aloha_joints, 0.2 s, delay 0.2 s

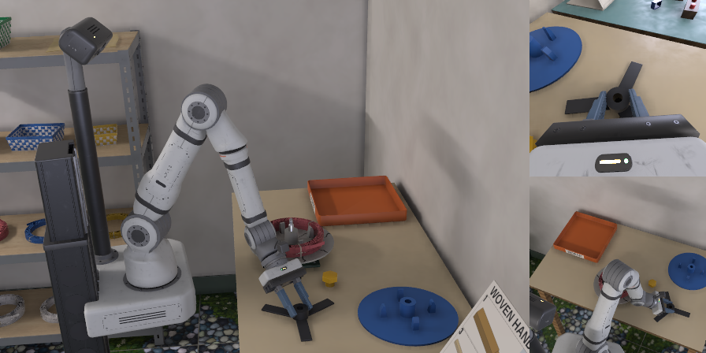R joints 26 24 142 -127 41 -15, 414 -301 24, 28 -72 -64, -93 -36 0, 39. Torso joints 395. Base. Camera 45 -1660 1002, 19 90 -40, 97 -23 -4
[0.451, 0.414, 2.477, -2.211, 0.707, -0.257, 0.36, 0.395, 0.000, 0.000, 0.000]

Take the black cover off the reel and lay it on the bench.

[0.452, 0.414, 2.477, -2.212, 0.706, -0.257, 0.50, 0.395, 0.000, 0.000, 0.000]
